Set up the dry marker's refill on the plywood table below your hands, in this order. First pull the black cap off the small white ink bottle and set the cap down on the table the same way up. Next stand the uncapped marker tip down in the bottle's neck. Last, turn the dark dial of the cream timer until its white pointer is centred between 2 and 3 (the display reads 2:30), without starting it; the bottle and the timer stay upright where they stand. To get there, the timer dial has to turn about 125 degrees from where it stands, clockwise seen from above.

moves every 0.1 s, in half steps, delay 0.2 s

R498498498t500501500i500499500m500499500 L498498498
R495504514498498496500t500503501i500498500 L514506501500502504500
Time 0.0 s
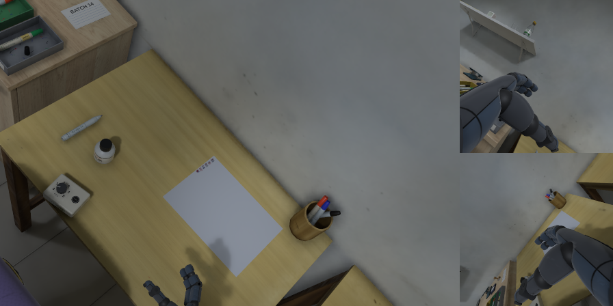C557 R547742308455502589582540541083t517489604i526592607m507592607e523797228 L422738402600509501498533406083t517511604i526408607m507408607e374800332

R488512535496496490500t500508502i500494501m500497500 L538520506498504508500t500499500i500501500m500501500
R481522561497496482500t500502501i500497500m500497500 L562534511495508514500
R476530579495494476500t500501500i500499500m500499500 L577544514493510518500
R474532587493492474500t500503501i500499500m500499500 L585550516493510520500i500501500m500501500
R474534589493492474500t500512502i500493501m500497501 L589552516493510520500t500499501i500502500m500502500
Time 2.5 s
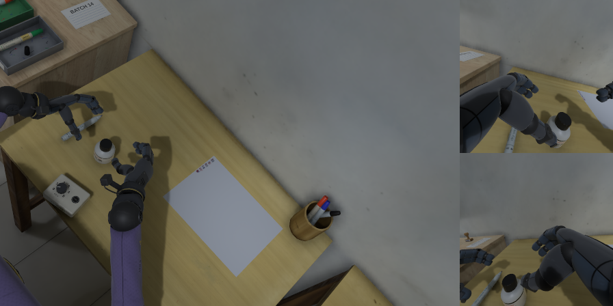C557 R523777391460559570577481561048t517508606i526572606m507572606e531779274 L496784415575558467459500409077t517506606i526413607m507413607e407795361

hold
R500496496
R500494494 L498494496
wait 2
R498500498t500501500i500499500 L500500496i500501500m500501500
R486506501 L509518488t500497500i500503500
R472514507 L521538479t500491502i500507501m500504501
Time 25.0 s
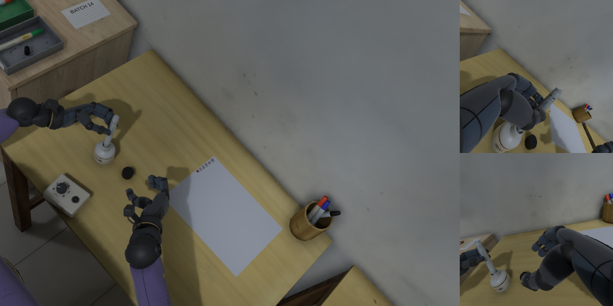C557 R534771368455557569584500555045t516510606i526570606m507570606e553767255 L510776409588513455458478412009t517471605i526446606m507446606e406793364

L496498492510500494500
L496498492508500496500
L496498494506500498500
L498498496504500498500
hold
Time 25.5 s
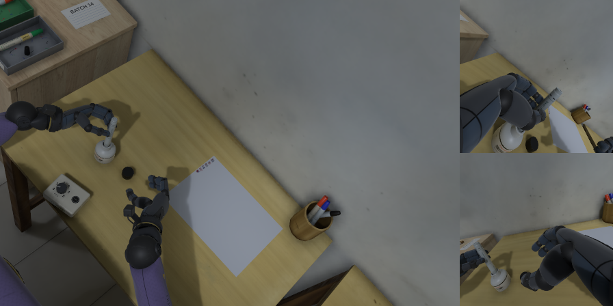C557 R534771368455557569584500555045t516510606i526570606m507570606e553767255 L509776408589513456457486411009t517471605i526446606m507446606e405794363

hold
hold
L496500494508500496500
L494506492514500495500
L494510492512500495500
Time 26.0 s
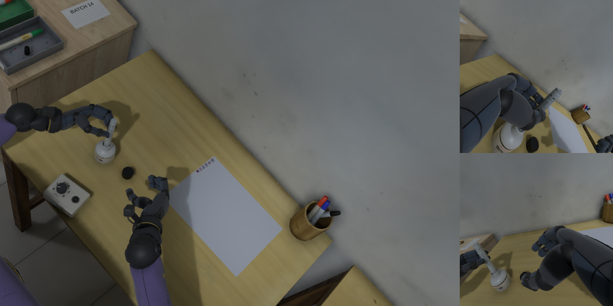C557 R534771368455557569584500555045t516510606i526570606m507570606e553767255 L509776408589513456457488410009t517471605i526446606m507446606e404794362

L496510494508500494500
L498512494
L500512496
L500510498502502500500
L498508498t501489497i500508497m500504499
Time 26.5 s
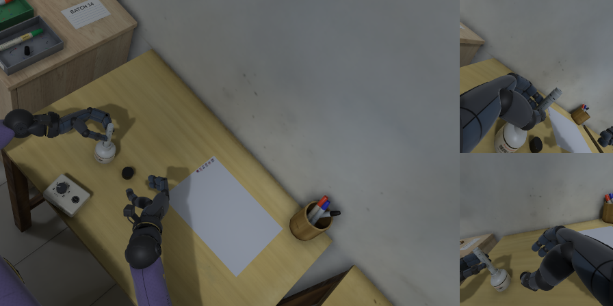C557 R534771368455557569584500555045t516510606i526570606m507570606e553767255 L508779406589513457457498410009t517471605i526446606m507446606e402795360

Lt500496499i500503499m500501499
Lt500501500i500499500m500499500
Lt500503500i500497500m500497500
Lt500504500i500495500m500495500
hold
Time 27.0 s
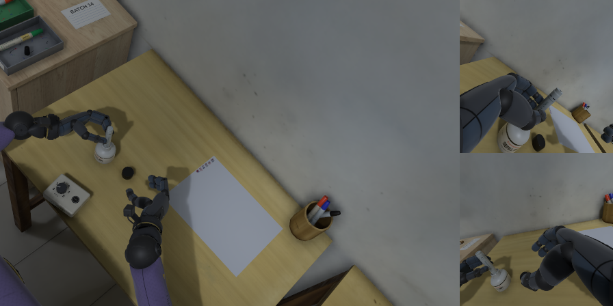C557 R534771368455557569584500555045t516510606i526570606m507570606e553767255 L508782406589514456456499410011t517472605i526445606m507445606e401795360

Lt500504500i500498500m500498500
Lt500504500
hold
Li500499500m500499500
Lt500502500
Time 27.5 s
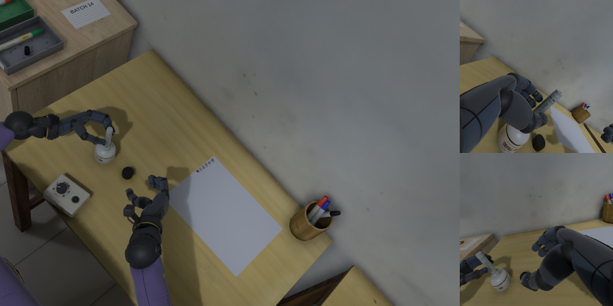C557 R534771368455557569584500555045t516510606i526570606m507570606e553767255 L508782406589514456456499410021t517477605i526440606m507440606e401795360

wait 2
L476490509t500503500i500498500m500498500
L451484518502500502500t500505500i500496500m500496500
L441484511510504510500i500496500m500496500
L448484494517508521500t500503501i500497500m500497500
L463488474527512531500
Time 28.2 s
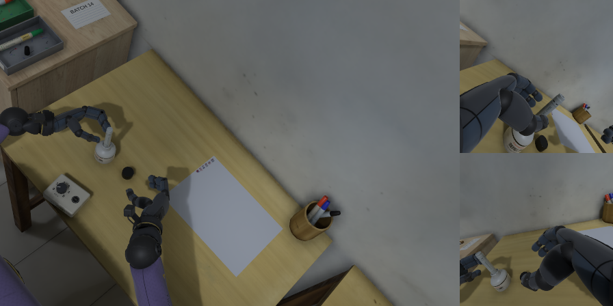C557 R534771368455557569584500555045t516510606i526570606m507570606e553767255 L503780408589514457456499410029t517482605i526438606m507438606e397795362

L478494459532514538500t500501500i500499500m500499500
L488496451532516538500t500501500
L490496449532516538500i500499500m500499500
L488496449534516540500
L488496451534516540500t500501500i500499500m500499500
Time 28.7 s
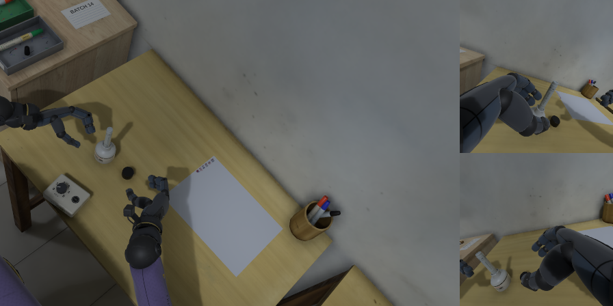C557 R534771368455557569584500555045t516510606i526570606m507570606e553767255 L495779401575548455446506416035t517485605i526434606m507434606e387789369

L488496449534516540500
L488498449532516540500t500501500i500499500m500499500
L488498449532516540500
L490498448534516538500t500501500i500499500m500499500
L490498449532516538500
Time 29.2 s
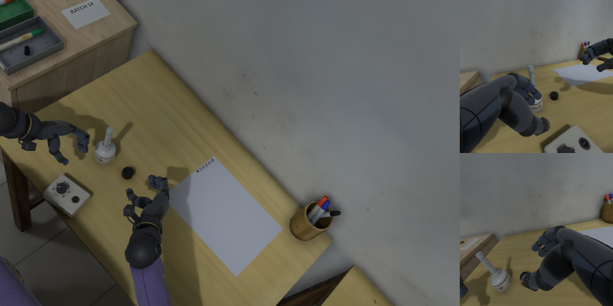C557 R534771368455557569584500555045t516510606i526570606m507570606e553767255 L491780389545583467432509427037t516486606i526433606m507433606e388782377

L492500452530514535500i500499500m500499500
L492500460527512531500
L493498468521510523500
L495498476513508517500
L497500482509504514500t500501500
